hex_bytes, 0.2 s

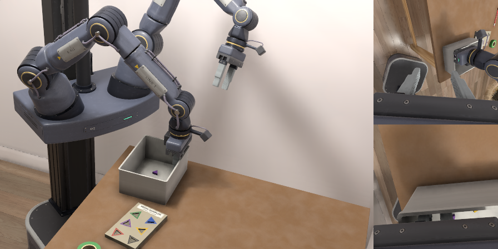R 37 1046 1434, 0 100 0, -34 0 -94, 12. L 164 841 1612, -29 86 -41, -50 -51 -71, 60. Camera 1077, 3 53 85, 100 -6 0

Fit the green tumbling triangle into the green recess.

8197D17EF8007FE815C8280080080080080080074B
